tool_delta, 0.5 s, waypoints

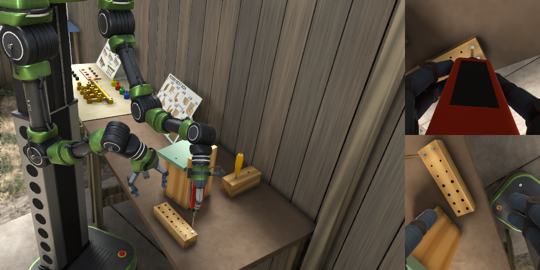R -104 708 884, 17 98 7, -94 18 -29, 79, tips 0 -49 145, 12 48 147, -12 48 147. L 59 737 868, 0 100 0, 10 0 -100, 35, tips 0 26 144, 12 -27 146, -12 -27 146. Base. Camera 1781, 5 48 88, 99 -11 0

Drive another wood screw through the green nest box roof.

R500500500500500500501t500500500i500500500m500499500 L500500508500501500485t500463481i500532487m500532487 B500500500
